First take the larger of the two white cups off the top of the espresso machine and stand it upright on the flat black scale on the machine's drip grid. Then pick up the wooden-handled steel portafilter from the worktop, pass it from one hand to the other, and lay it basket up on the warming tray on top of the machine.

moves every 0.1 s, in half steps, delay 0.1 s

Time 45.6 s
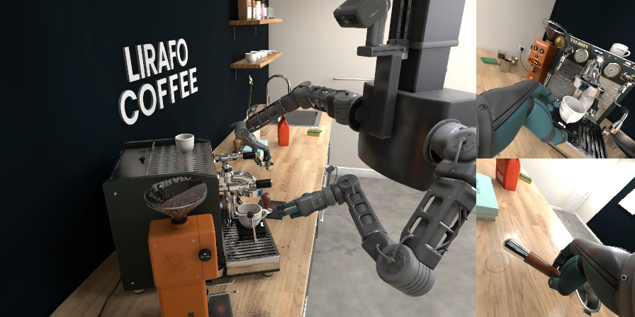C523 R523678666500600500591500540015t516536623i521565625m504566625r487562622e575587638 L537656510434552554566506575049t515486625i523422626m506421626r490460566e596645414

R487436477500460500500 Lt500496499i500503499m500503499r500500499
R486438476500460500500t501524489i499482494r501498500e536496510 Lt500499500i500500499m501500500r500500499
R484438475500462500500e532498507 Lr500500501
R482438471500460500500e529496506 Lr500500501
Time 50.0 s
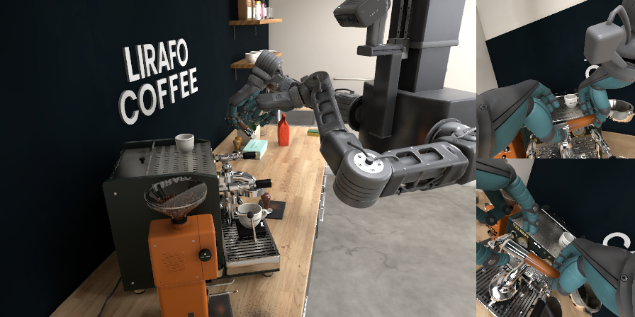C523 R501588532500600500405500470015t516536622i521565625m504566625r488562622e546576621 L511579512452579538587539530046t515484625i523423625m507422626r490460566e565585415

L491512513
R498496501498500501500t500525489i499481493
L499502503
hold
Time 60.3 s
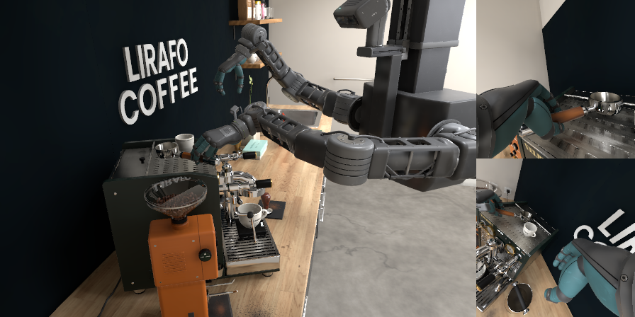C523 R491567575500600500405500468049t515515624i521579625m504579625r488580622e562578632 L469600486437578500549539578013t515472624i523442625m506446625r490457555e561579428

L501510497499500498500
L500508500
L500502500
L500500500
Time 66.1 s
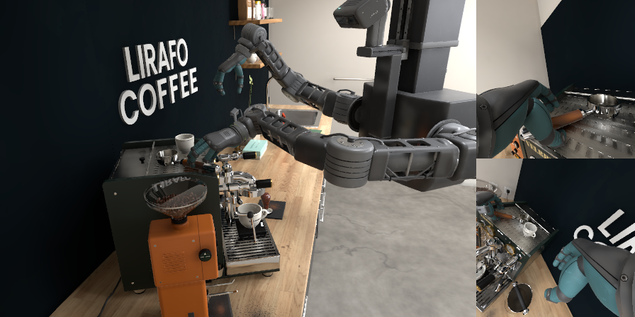C523 R491567575500600500405500468049t515515624i521579625m504579625r488580622e562578632 L469602485439579500550539577047t515485622i523422625m506422625r490460566e561580428

Lt500504501
L500504500
hold
Lt500505501
L498502501
Lt499505502
L501500502t500508502i500498500m500498500
L503496501
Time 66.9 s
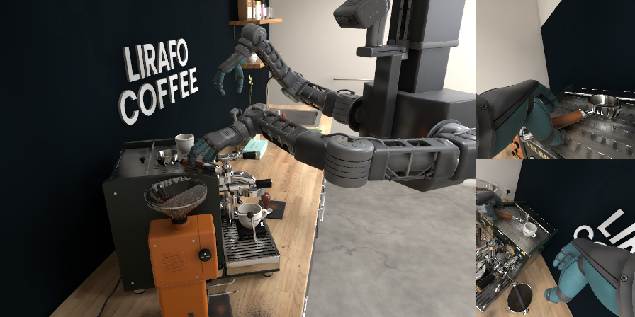C523 R491567575500600500405500468049t515515624i521579625m504579625r488580622e562578632 L469601485439579500550539577047t514485624i523422625m506422625r490460566e561580428

L505488502t500509501
L510478502t500508500
L513464500t500501500e504472494
L517454499t500494500e506454493
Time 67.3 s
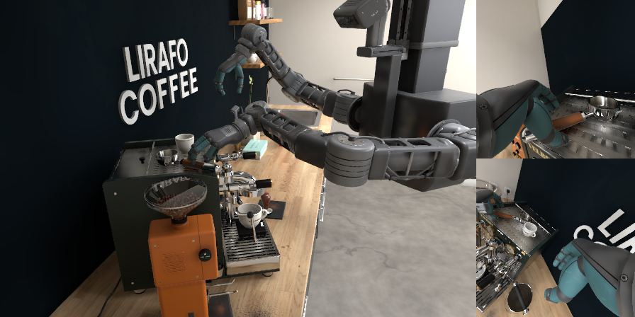C523 R491567575500600500405500468049t515515624i521579625m504579625r488580622e562577632 L471598486439579500550539577058t515493625i523421625m506420625r490460566e561577427

L521446497t500493500e508450489
L529442495e509458487
L537436494e511464481
L545432492
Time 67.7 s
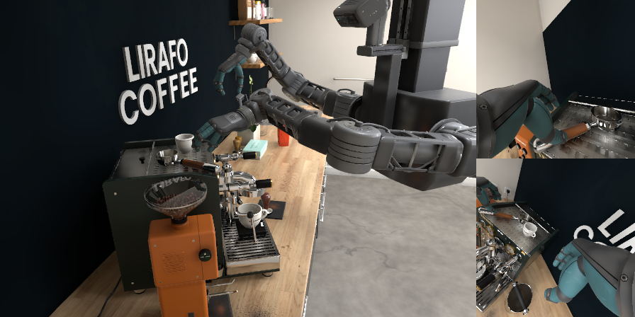C523 R491567575500600500405500468049t515515624i521579625m504579625r488580622e562577632 L475588485439579500550539577052t515487625i523421625m506420625r490460566e563570426

L546434489t500499500
L544442490
L533456491
L522470494
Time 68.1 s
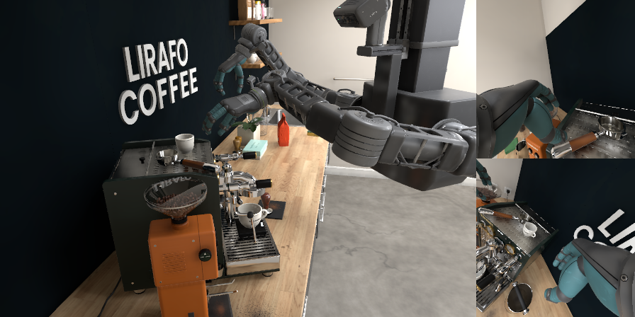C523 R491567575500600500405500468049t515515624i521579625m504579625r488580622e562577632 L484575483439579500550539577051t515486625i523421625m506420625r490460566e565564421

L512484497
hold
hold
hold
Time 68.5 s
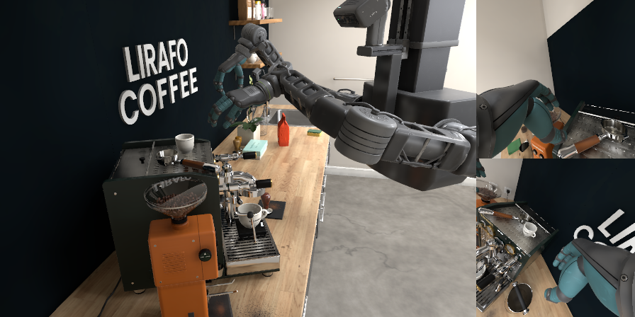C523 R491567575500600500405500468049t515515624i521579625m504579625r488580622e562577632 L487571482439579500550539577050t515486625i523421625m506420625r490460566e566562420

hold
hold
hold
hold
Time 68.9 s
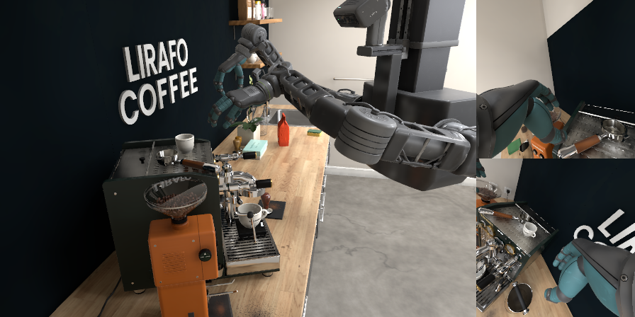C523 R491567575500600500405500468049t515515624i521579625m504579625r488580622e562577632 L487571482439579500550539577050t515486625i523421625m506420625r490460566e566562420

hold
hold
hold
hold
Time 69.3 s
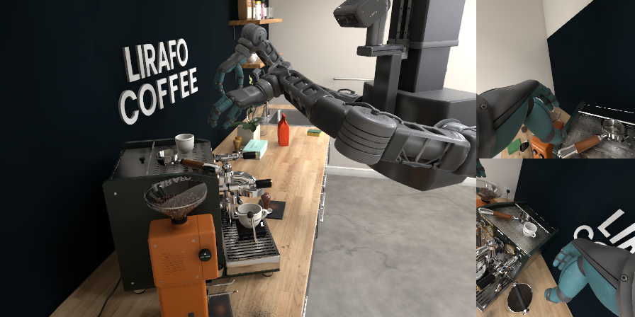C523 R491567575500600500405500468049t515515624i521579625m504579625r488580622e562577632 L487571482439579500550539577050t515486625i523421625m506420625r490460566e566562420

done
